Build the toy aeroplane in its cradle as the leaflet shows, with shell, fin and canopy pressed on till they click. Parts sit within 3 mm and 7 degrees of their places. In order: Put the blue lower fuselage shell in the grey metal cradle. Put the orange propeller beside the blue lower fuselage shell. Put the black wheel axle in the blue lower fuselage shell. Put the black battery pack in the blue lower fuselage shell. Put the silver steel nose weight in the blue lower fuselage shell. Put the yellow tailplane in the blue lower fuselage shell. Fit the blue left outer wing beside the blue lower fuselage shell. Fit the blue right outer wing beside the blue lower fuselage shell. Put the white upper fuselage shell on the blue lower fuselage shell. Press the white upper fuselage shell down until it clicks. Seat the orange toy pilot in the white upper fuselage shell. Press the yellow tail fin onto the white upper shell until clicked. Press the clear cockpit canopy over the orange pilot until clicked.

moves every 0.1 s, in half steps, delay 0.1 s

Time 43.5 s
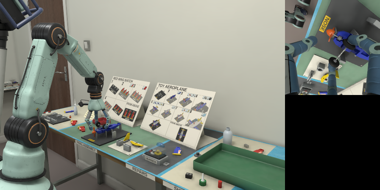C512 R437612568501600500568499574071t500458646i538521646m461521647e410495502

R494524508i489499498m512498498
R500512502
Ri488499498m512499498
R500500500500502500500
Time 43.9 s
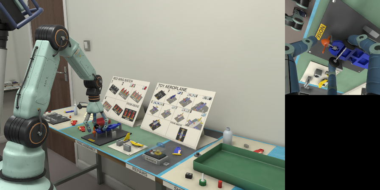C512 R435615570501600500568500574070t500458646i538521646m462521647e411497506

Rm513499498
Ri487499499
R500502500
R502506502500498500500m514499498
